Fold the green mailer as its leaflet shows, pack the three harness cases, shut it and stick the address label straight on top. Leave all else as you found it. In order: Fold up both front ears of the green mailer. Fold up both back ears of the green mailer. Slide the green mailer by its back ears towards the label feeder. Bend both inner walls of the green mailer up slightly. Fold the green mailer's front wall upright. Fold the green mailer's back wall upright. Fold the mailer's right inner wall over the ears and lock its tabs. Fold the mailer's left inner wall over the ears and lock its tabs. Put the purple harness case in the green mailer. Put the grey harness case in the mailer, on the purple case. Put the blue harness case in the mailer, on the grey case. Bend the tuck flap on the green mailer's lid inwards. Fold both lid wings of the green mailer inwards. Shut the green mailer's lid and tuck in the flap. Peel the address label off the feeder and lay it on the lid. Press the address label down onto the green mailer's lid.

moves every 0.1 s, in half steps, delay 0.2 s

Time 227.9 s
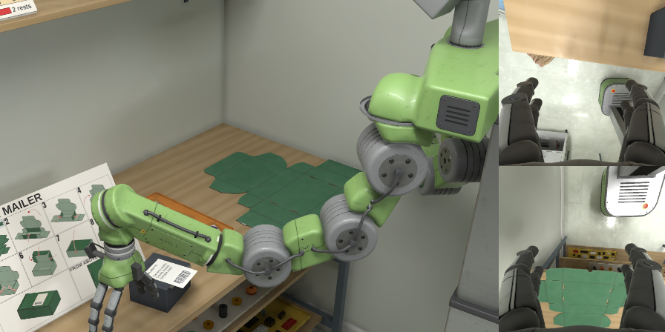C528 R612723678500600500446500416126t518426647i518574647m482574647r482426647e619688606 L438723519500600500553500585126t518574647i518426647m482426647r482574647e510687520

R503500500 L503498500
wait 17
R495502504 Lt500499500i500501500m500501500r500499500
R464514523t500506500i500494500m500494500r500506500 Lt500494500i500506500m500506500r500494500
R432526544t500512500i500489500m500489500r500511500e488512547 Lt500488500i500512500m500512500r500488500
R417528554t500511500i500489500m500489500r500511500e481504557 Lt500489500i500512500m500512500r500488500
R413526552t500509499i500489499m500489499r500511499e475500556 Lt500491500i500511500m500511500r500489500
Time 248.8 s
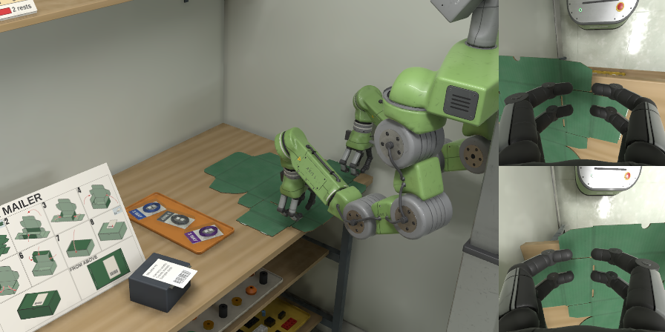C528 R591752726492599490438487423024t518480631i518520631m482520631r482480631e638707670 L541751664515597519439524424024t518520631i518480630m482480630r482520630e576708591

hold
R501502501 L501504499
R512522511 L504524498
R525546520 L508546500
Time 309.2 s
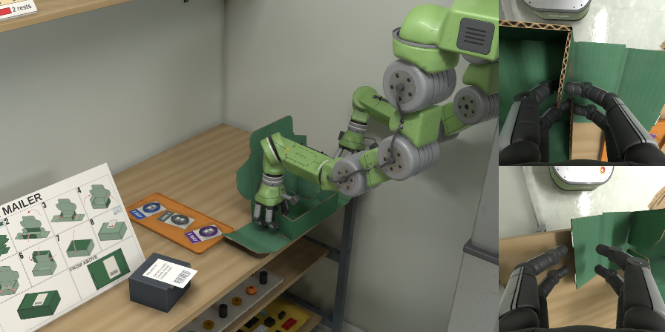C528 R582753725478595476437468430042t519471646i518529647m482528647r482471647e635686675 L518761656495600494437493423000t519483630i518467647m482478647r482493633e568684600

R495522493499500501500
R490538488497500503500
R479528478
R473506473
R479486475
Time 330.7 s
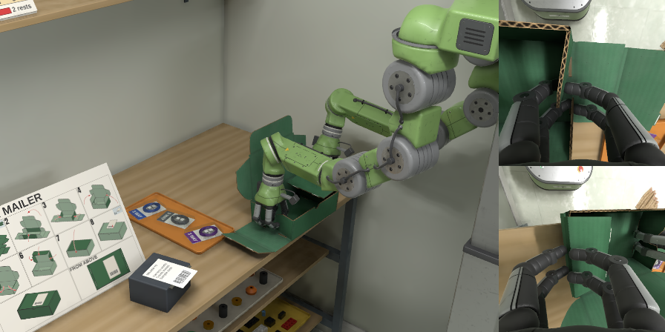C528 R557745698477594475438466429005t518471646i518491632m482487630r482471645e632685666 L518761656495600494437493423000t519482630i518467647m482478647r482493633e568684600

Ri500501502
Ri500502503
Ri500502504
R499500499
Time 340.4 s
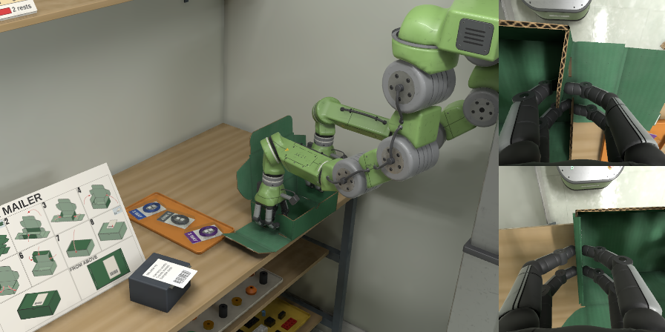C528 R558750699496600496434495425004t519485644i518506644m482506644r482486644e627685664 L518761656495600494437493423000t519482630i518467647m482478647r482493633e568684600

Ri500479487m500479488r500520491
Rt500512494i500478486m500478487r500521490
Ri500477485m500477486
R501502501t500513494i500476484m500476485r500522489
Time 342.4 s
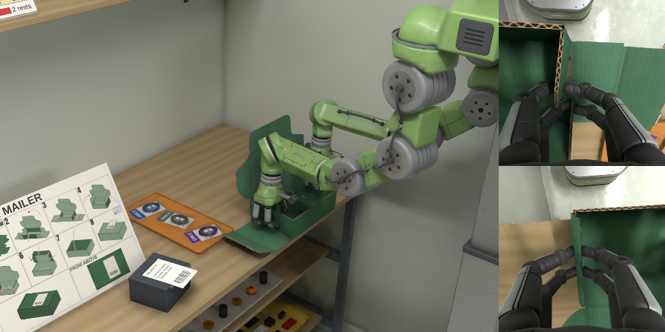C528 R557751701498600502434500425002t519486643i518504642m482505642r482487642e626685664 L518761656497600495437494422000t519481629i518466648m482478647r482493633e567684600

R504522498t500499500i500501500m500501500r500499500
R504520498t500499500i500502500m500502500r500499499
Rt500498500i500502500m500502500r500499499
Rt500496500i500503500m500503500r500497500
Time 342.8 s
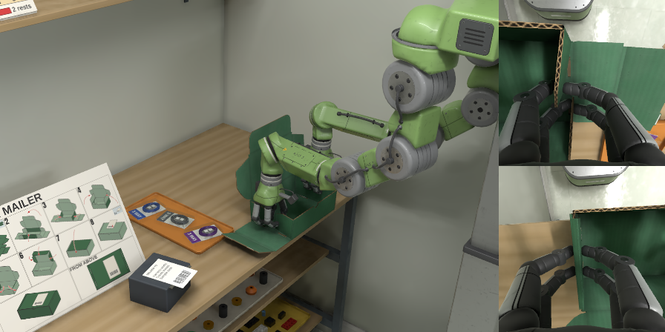C528 R557753701498600501434500425007t519484643i518506642m482507643r482485643e626685664 L518761656497600495437494423000t519481629i518465648m482478647r482493633e567684600

Ri500503500m500503500
Rt500499500r500497500
Rt500502500r500499500 Lm500505500
Rt500503500r500502500 Lm500508499
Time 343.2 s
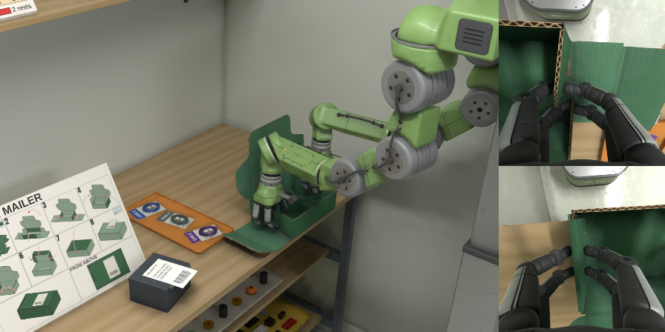C528 R557754701498600501434499425015t519480643i518510642m482511643r482482643e626685664 L518761656497600495437494423000t519481629i518465648m482478647r482493633e567684600

Rt500503500i500499500m500499500 Lm500512498
Lm500516497
Rt500498501i500505502m500505501r500497501 Lm500517496
Rt500494502i500513503m500513502r500494502 Lm500519494
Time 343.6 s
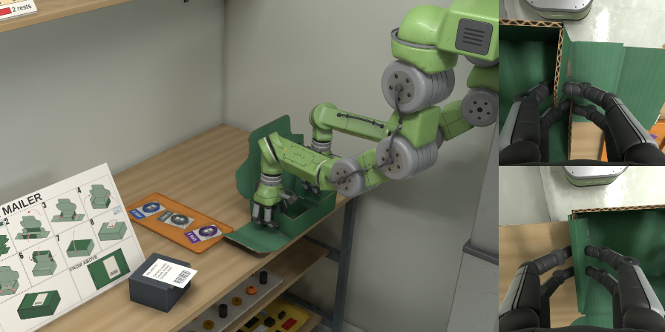C528 R557754701498600501434499425013t519482643i518511642m482512643r482483643e626685664 L518760656496600495437494423000t519481629i518465648m482477648r482492633e567684600

Rt500491503i500517504m500516503r500493503
Rt500494502i500516503m500515503r500494502
Ri500512502m500511502
Rr500498501
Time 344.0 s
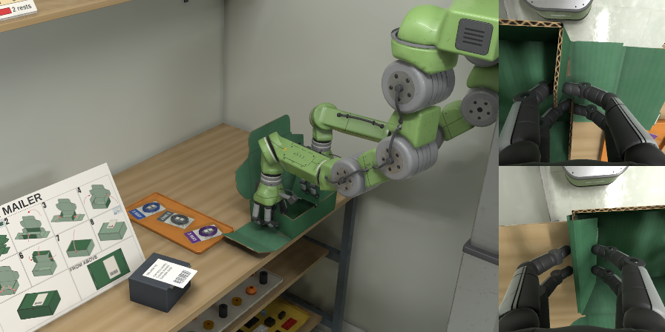C528 R557754701498600501434499425033t519476646i518525646m482525646r482477645e626685664 L518760656496600495437494423000t519481629i518465648m482478648r482493633e567684600

Ri500498500m500503501
Ri500494500m500500501
Ri500493499m500497500
Ri500494499m500494499
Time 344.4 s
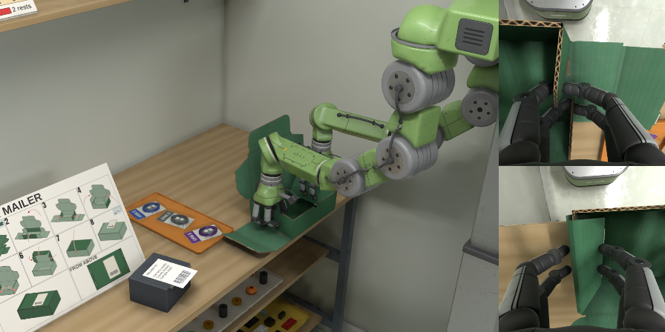C528 R557754701498600501434499425042t519474646i518532647m482533647r482474646e626685664 L518760656496600495437494423000t519480628i518465648m482478648r482493633e567684600

Ri500494499m500494499
hold
R503502500i500495499m500497500
Rm500497500
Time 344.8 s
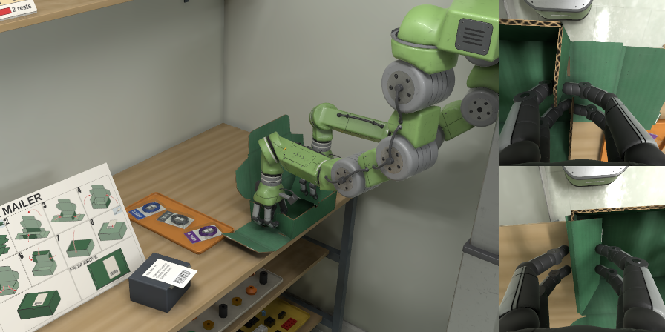C528 R557754701498600501434499425037t519474646i518528647m482529647r482474647e626685664 L518760657496600496437494423000t519481628i518465649m482478648r482493633e567684600

Ri500496499
hold
Rm500498499
hold
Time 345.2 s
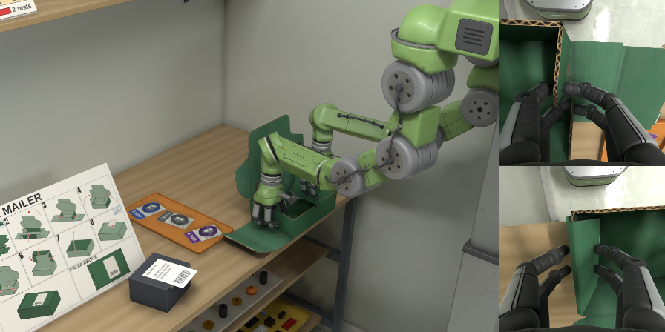C528 R557754701498600501434499425035t519474646i518525646m482527647r482474647e627685664 L518760657496600496437494423000t519481628i518465649m482478648r482493633e567684600

R499500499t500504500i500499500r500504500
R494500495497496497500i500501500m500499500r500505500
R493504496498496496500t500504500i500501500m500501500r500505500
R497508500500498497500t500504500m500501500r500505500
R503512503t500504499i500493499m500494499r500506498
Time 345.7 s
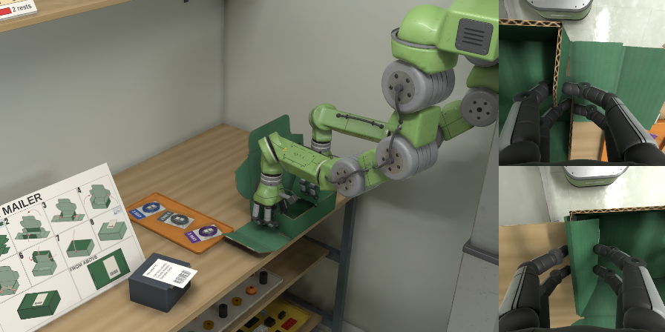C528 R557754700499600500435499424032t519477646i518525646m482525646r482477647e625685664 L518760656496600496437494423000t519480628i518465649m482478648r482493633e567684600

R504510504t500517493i500473490m500473490r500525489
R504508504t500527486i500458478m500458478r500539478
R503502503t500530483i500459475m500459475r500542473
R501498501t500524486i500470481m500470482r500537476
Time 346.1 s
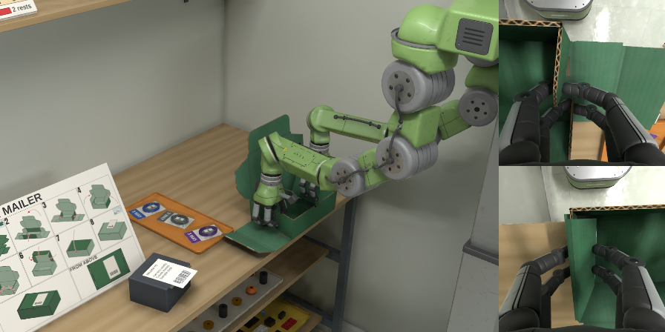C528 R557756701500600500436500424020t519482645i518519645m482519645r482483645e624685665 L518760657496600496437494423000t519480628i518465649m482478648r482493633e567684600

R500494500t500521488i500472482r500533478
R500492500
Rr500532479
R501494501
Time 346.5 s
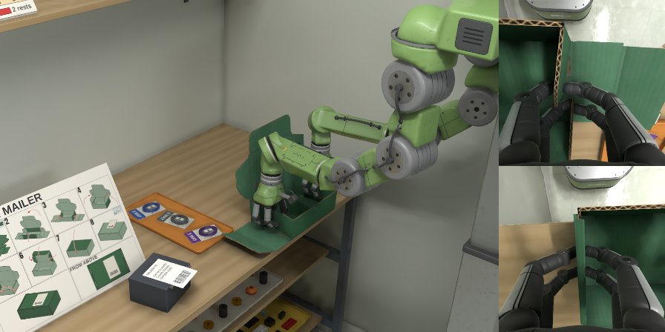C528 R558757702501600500435500424003t519490642i518509642m482509642r482491642e625685665 L518760657497600495437494423000t519481628i518465648m482478648r482493633e567684600

hold
hold
hold
hold
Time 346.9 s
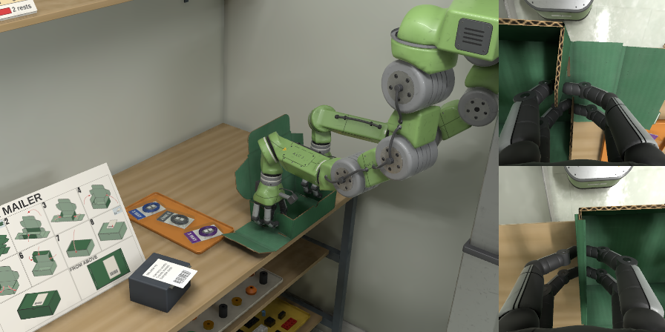C528 R558756702500600500435500424003t519491642i518509642m482510642r482491642e625685665 L518760657497600496437495423000t519481628i518465649m482478648r482493634e567684600

hold
hold
hold
R501494499
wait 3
Rt500492500i500499500m500499500r500502497
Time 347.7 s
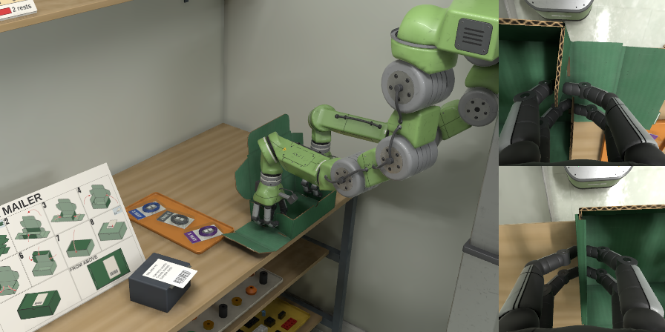C528 R558756702500600500435500424003t519491642i518509642m482510642r482491642e625685665 L518760657497600496437495423000t519481629i518465648m482478648r482493634e567684600

Rt500485500r500492498
Rt500482500i500499500m500499500r500492498
Rt500490500r500492498
Rt500503500r500489500 L503506497
Rt500509500r500490502
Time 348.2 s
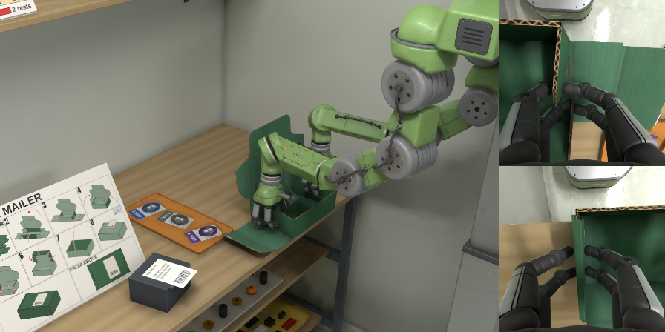C528 R558756702500600500435500424017t519478642i518511643m482511643r482485640e625685665 L518760657497600496437495423000t519481628i518465649m482478648r482493634e567684600

Rt500509501r500494503
hold
hold
hold
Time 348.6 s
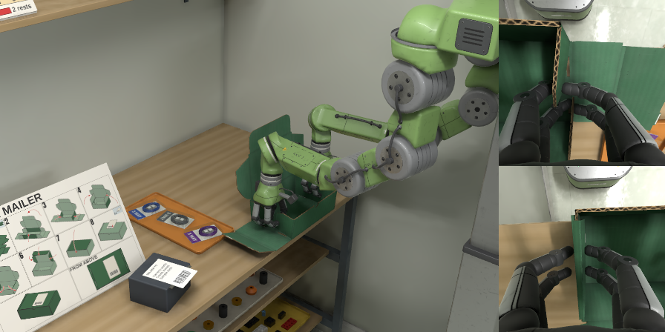C528 R558756702500600500436500424013t519482642i518511643m482511643r482475642e625685665 L518760657497600496437495423000t519480628i518464649m482478648r482493634e567684600

hold
R504502504
R507506507
R509510508
R507512507
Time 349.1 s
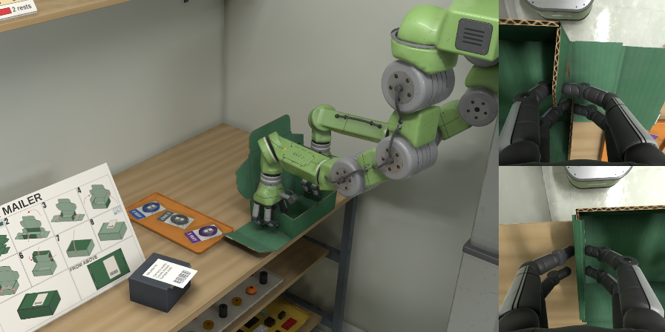C528 R558756702500600500436500424011t519484643i518511643m482511643r482474643e625685665 L518760657497600496437495423000t519480628i518464649m482478648r482493634e567684600

R509514505
R507514504
R506512503r500501500
R506506503
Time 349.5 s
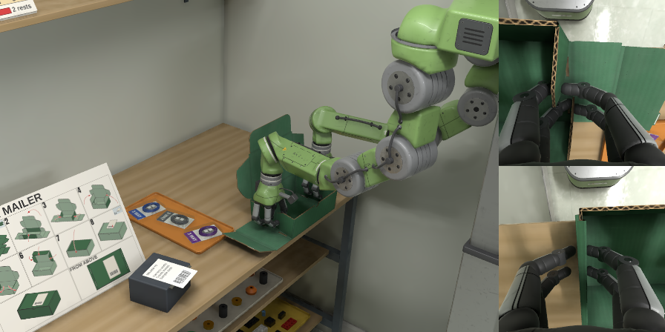C528 R559758703500600500436500424012t519484643i518512643m482512643r482474643e625686665 L518760657497600496437495422000t519480627i518463649m482478648r482493634e567684600

hold
hold
R501504499
R498506493
R494504489
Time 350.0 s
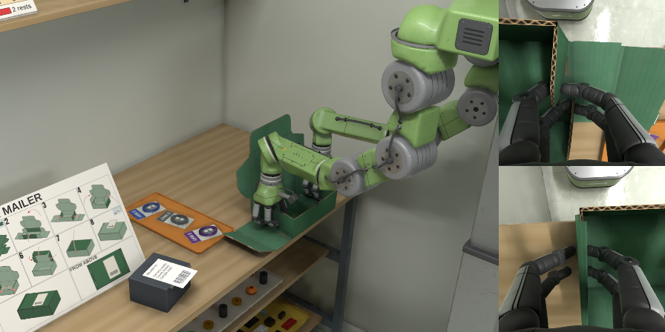C528 R559759703500600500436500424012t519484643i518512643m482512643r482475643e625686665 L518760657497600496437495422000t519479627i518463649m482478648r482493634e567684600

R492500488t500500499
R495498490t500501499
Rt500505497
Rt500509495
